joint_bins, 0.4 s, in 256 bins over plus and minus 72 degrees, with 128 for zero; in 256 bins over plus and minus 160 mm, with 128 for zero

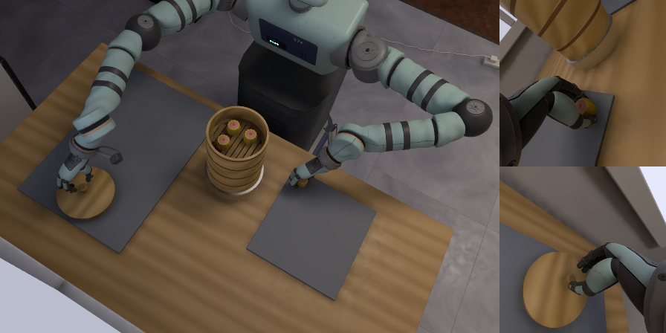R joints 113 41 -91 38 -120 73 -151, 800 -243 889, 0 1 -100, 93 -37 0, 28, tips 12 19 104, 18 60 106, 4 59 105. L joints 87 100 -76 139 83 -48 49, 460 229 823, 0 0 -100, -82 57 0, 27, tips 13 -19 104, 18 -59 105, 4 -59 105. Torso joints 109. Base. Camera 1006 289 1916, -41 -17 -89, -50 86 7

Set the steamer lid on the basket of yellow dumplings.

128 128 128 128 128 128 128 90 128 128 128 128 128 128 128 128 128 129 129 129 128 131 127 127 33 129 124 127 127 128 127 128 125 127 128 128 128 128
